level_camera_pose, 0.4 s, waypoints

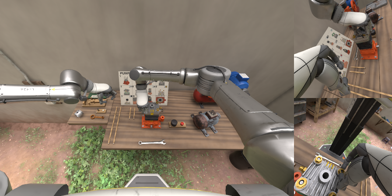R -4 565 394, 9 99 7, -4 7 -100, 3, tips 17 37 123, 19 65 125, 7 47 80, -11 43 71. L -232 504 415, 0 100 0, -79 0 -61, 13, tips 16 -30 122, 18 -72 123, 7 -47 80, -11 -43 71. Base. Head 0 49. Camera 782, 0 75 66, 100 0 0
R499641349509599507496507400003t500500500i500500500m500500500r500500500 L442626354500600500421500439013t500500500i500500500m500500500r500500500 B500500500 E500500

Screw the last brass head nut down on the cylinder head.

R500641349509599507421511440000t501514494i502486491m500500496r500500497 L442626354501600501421501439014t500501500m499500500
